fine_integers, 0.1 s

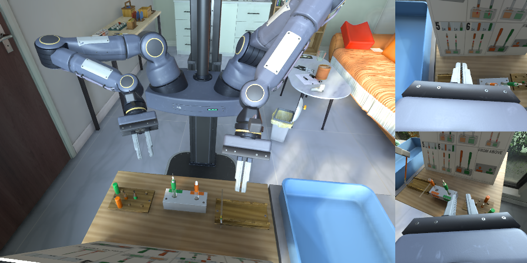R 498 -121 928, 76 35 -55, 42 -91 0, 22. L 602 150 945, 66 -7 -75, -11 -99 0, 3. Base. Camera 968 84 1401, -78 -8 -62, -11 99 0
49753,-12102,92779,-25330,-5517,-13722,2221,60188,15018,94524,28946,-1644,11032,348,0,0,0

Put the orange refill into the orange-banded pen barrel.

49766,-12106,92782,-25334,-5518,-13721,2221,59134,13341,96703,27560,-2209,13286,501,-2,2,-1
